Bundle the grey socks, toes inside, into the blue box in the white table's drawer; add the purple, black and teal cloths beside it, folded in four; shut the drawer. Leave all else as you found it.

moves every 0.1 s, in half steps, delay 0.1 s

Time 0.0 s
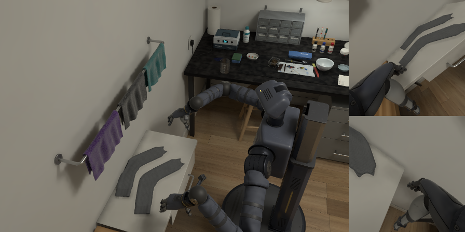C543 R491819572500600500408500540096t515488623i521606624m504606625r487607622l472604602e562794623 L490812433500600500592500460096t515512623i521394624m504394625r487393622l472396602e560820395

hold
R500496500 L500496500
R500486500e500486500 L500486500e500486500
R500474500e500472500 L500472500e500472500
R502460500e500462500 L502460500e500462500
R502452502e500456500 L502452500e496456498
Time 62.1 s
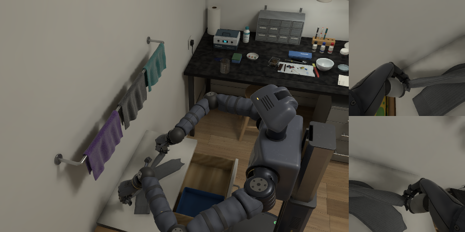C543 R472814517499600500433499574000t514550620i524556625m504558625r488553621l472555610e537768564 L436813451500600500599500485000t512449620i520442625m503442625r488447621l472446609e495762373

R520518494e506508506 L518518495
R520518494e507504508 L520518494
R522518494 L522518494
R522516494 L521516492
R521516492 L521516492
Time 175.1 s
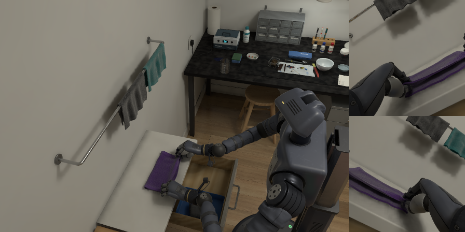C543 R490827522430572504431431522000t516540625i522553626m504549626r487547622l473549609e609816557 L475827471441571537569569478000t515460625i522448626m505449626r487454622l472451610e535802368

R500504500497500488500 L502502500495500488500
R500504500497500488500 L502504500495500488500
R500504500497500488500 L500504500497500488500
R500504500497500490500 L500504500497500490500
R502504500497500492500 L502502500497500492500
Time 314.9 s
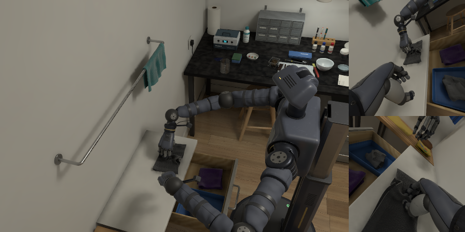C543 R479829526499600498469498405004t516543621i521562624m504562624r487559622l473560610e558777576 L484803455497600508530509405034t515477624i521429626m504429625r487428622l472426609e547757373

Rt504530483m501488496
Rt505531482i499477491r500498500l500499500
R500506502i499476490m500487495r500497500l500498500
Rt504532481
hold
R500506502i499475490m501487495l500499500
hold
Rt505533480r500498500
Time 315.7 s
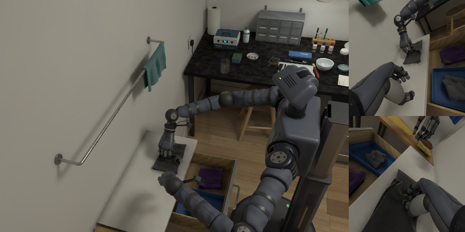C543 R479828526499600498469498405003t516542621i522561625m503561625r487556622l473557610e558777576 L484803455497600508530509405034t515477624i521429626m504429625r487428622l472426609e547757373

Rt504534480m501486494l500499500
Ri497475489
Rr500498499l500499500
R500502502t504535480m501486494l500499500
R500488502
R502470502i498474488l500499500
R502448500t505535479m501485493r501498500
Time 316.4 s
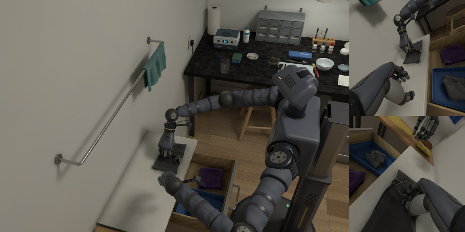C543 R479826526499600498469498405003t516543622i521561626m504561626r487553622l473555610e558776577 L484803455498600508530509405034t515477624i521429626m504429625r487428622l472426609e547757373

R504432498498500500500t505535479
R508426495496500500500i500473488
R511428493496500500500
R515426487496500502500e502470522
R519430480494500502500l500499500
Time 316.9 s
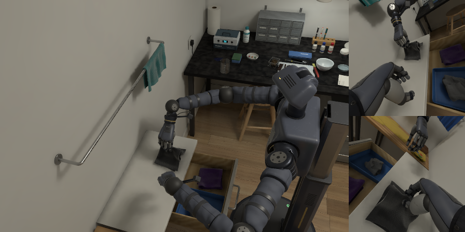C543 R481807524498600496469495405003t517543622i522561626m504561626r488552622l473555610e558769582 L484803455497600508530509405034t515477624i521429626m504429625r487428622l472426609e547757373

R525440480494500500500
R530454476494500500500
R536468473494500502500
R546480468492500503500m500484493
R555486464492500501500
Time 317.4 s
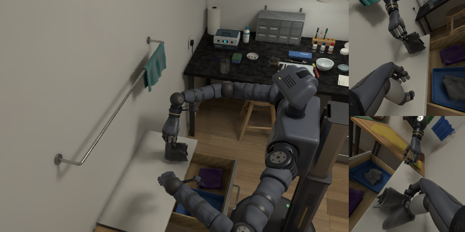C543 R490796517496599490469489405003t517543622i522561626m504561626r488552622l473554610e561768588 L484803455497600508530509405034t515477624i521429626m504429625r487428622l472426609e547757373

R559488461492500501500e520510526
R561492461492500503500i497472488e518508525
R563498459492500503500
R561504461490500503500t504535478
R559510465488498503500t504536478i497472487r500499500l500499500
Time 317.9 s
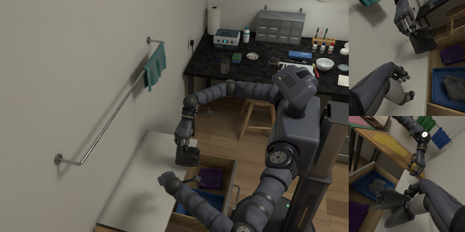C543 R505794507494599484469483406002t517543622i523561627m503560626r488552622l473554610e566771594 L484803455498600508530509405034t515477624i521429626m504429625r487428622l472426609e547757373

R561518465488498503500
R559526465488500503500
R553532466488500503500m502484492
R546538470488500503500
R536544475486500503500
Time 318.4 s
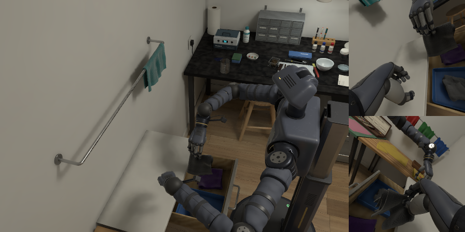C543 R520800498491596473470472409002t516543622i521561627m503560627r488551622l473553610e573781597 L484803455497600508530509405034t515477624i521429626m504429625r487428622l472426609e547757373

R526548480486500503500e529540506
R519550484486500505500
R513548487488500505500
R507540491490500503500i499471487
R504526496
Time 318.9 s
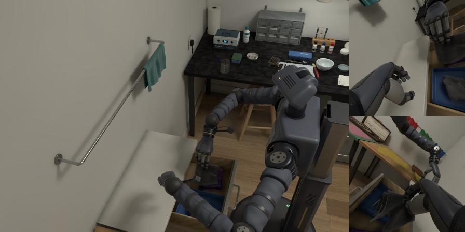C543 R526813492488592462472460413002t516544622i521562627m503560627r488551622l473553610e580792597 L484803455497600508530509405034t515477624i521429626m504429625r487428622l472426609e547757373

R502512498496500500500
hold
hold
hold
hold
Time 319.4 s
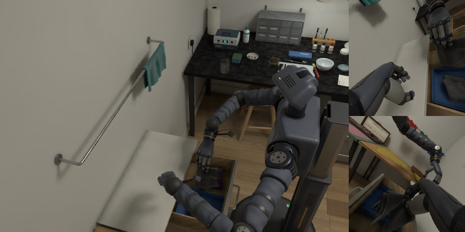C543 R526815492487591460472458414002t516544622i521562627m503560627r488551622l473553610e581793597 L484803455497600508530509405034t515477624i521429626m504429625r487428622l472426609e547757373

hold
hold
hold
hold
hold
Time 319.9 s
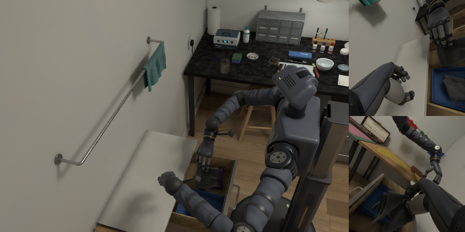C543 R526815492487591460472458414002t516544622i521562627m503560627r488551622l473553610e581793597 L484803455497600508530509405034t515477624i521429626m504429625r487428622l472426609e547757373

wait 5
R497500490498500502500
R494502478
R493506468494500502500
R491510463492500503500
R491514461492500503500
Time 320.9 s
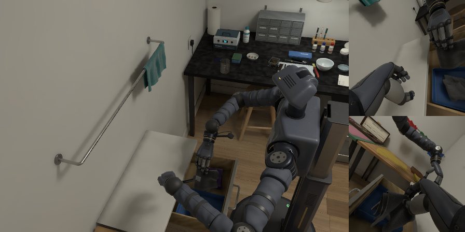C543 R525816487486589458472455415002t516544622i521562627m503560627r488551622l473553610e579796593 L484803455497600508530509405034t515477624i521429626m504429625r487428622l472426609e547757373

R491516465492500505500
R491520467490500505500
R492526471492500503500
R492532473494500502500
R492538479494500502500
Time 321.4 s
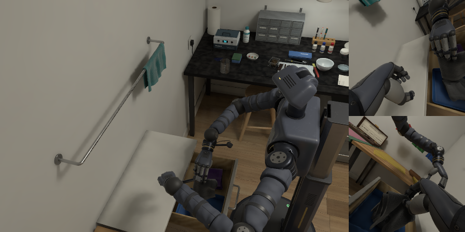C543 R522822477484586451474449418002t516544622i521562627m503560627r488551622l473553610e578801585 L484803455497600508530509405034t515477624i521429626m504429625r487428622l472426609e547757373

R497540490492500503500
R500538502492500503500r500499500
R505536516494500502500
R508532525494500502500
R511526533
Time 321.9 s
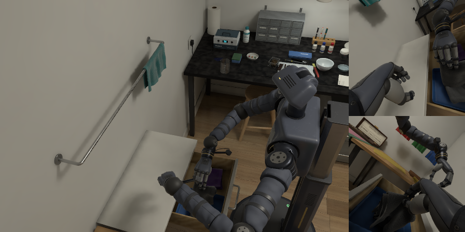C543 R522832478482582446475443421002t516544622i521562627m503561627r488551622l473553610e584807585 L484803455497600508530509405034t515477624i521429626m504429625r487428622l472426609e547757373

R511520537498498500500
R513516539
R513516539502498500500
R513516539504496498500
R511516537504496498500
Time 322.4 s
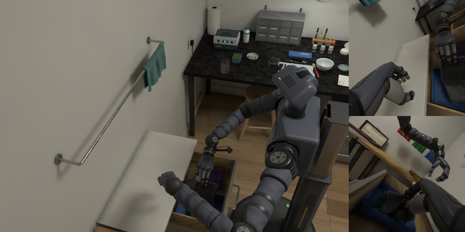C543 R525837488483583446477444421002t516544622i521562627m503560627r488551622l473553610e591809590 L484803455497600508530509405034t515477624i521429626m504429625r487428622l472426609e547757373

R511514533506498498500
R510512527e510490519
R508510519504498500500
R505508516
R503504508
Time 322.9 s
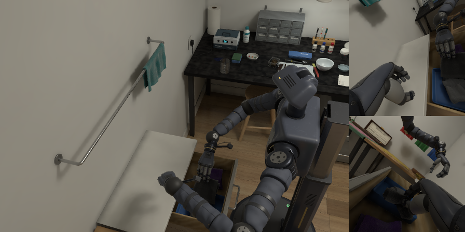C543 R528840495485585449477447418002t516544622i521562627m503560627r488551622l473553610e594807594 L484803455497600508530509405034t515477624i521429626m504429625r487428622l472426609e547757373

hold
hold
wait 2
R502502506502500498500
R505504514504498498500
R508506521508498497500
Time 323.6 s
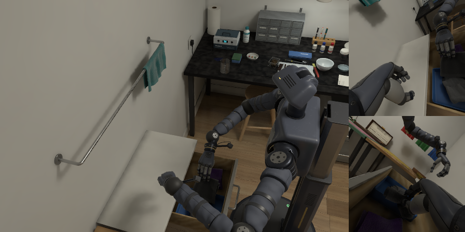C543 R528841496486585450477448418002t516544622i521562627m503560627r488551622l473553610e595807595 L484803455497600508530509405034t515477624i521429626m504429625r487428622l472426609e547757373

R508508527508498497500
R510510529510496497500
R510510527510496497500
R510508527512496497500
R510506527514498495500
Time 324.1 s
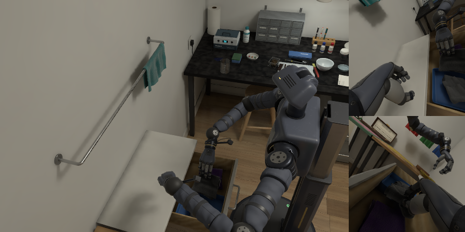C543 R531844503489590457478456413002t516544622i521562627m503560627r488550622l473553610e596803600 L484803455497600508530509405034t515478624i521429626m504429625r487428622l472426609e547757373

R510506529516498495500
R508506529518498497500
R508508527520498496500
R510508527524496494500
R510510527526496494500
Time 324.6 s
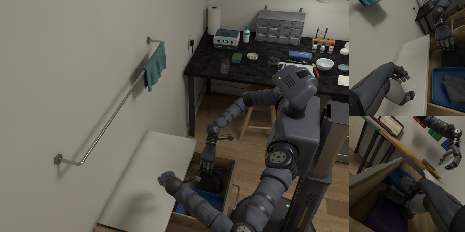C543 R533846511494596472478471407002t516544622i521562627m503560626r488550622l473553610e594798604 L484803455497600508530509405034t515477624i521429626m504429625r487428622l472426609e547757373

R508512523526498494500t505536478
R508516519528498494500e474476500
R505518514528498494500
R503518510528500494500
R503518508524500494500i499471487
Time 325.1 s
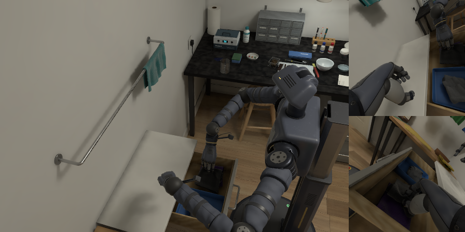C543 R535851518500600499479499402001t516543622i521561627m504559626r488550622l473553610e588792603 L484803455497600508530509405034t515477624i521429626m504429625r487428622l472426609e547757373

R502514506518500497500
R502512504514500497500
hold
hold
hold
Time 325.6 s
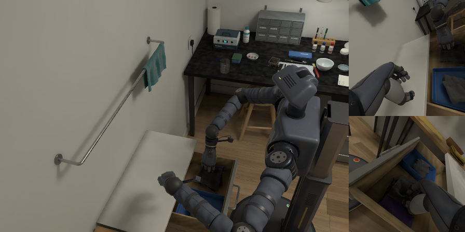C543 R536853519502600509480509403001t516543623i520560627m504559626r488550622l473553610e584792601 L484803455497600508530509405034t515477624i521429626m504429625r487428622l472426609e547757373

R500500500502500500500t505536478m501485493
R500500500506500500500t503527486i499478491m501489495r500502500l499502500
R500500498508500499500t500507497i500490496m501496498r500507500l500505500
R498500498510502499500t499493501i501498498m501500499r500508500l500507500
R498500500512500497500t499487502i502503499m501505500r500511500l500511500
R500498502512500497500t498491501i501500499m500503499r500505500l500506500
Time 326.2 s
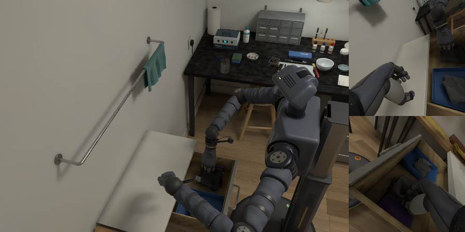C543 R536853519503599515479515403007t516537624i521561626m504559625r488558622l473559610e581791599 L484803455497600508530509405034t515477624i521429626m504429625r487428622l472426609e547757373

R502496504510500497500t499488500i501506499m500508499r500507500l500507500
R502496504510500499500t500495500i501504500m500506500r500503500
R502496504508500499500t500497500i500507500m500508500r500505500l500505500
Ri499503501m500506501
R500498502i499501500
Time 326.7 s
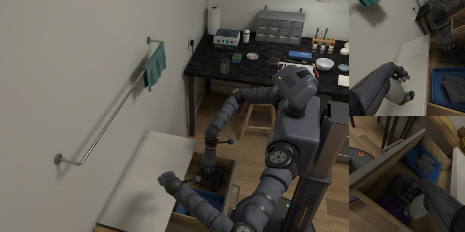C543 R536852521505597524479524405027t515526624i522568625m504569624r488566622l473569610e579789598 L484803455497600508530509405034t515477624i521429626m504429625r487428622l472426609e547757373

Ri500499500m500502501
hold
Rm500500501
R500498500t500499500r500501500l500501500
R500488500
R500474500498502500500t500498500i500502500m500501500r500502500l499502500
R498458500494506500500
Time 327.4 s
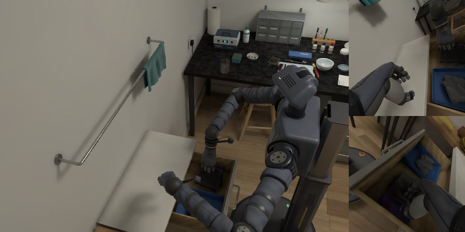C543 R536849521504597523479523405029t515525624i521568625m504570626r488569622l473571610e579788599 L484803455497600508530509405034t515477624i521429626m504429625r487428622l472426609e547757373

R498450502490512501500m500500499r500502500l500502500
R498450504488518503500
R498452504488524505500t500499500i500501500
R496454504488526505500l500501500
R494458504488526505500t500499500i500501500m500501500r500501500
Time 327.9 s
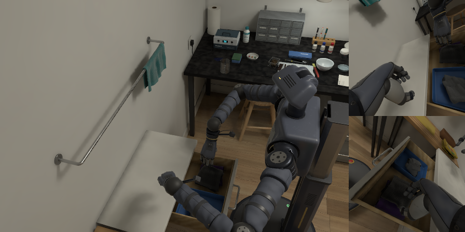C543 R535836521504599512462513408032t515524624i521570625m504570625r488571622l473573610e583786605 L484803455497600508530509405034t515477624i521429626m504429625r487428622l472426609e547757373

R492464505488524505500
R492472505490520505500e513492515
R496480502494516502500
R496486502496510502500
hold
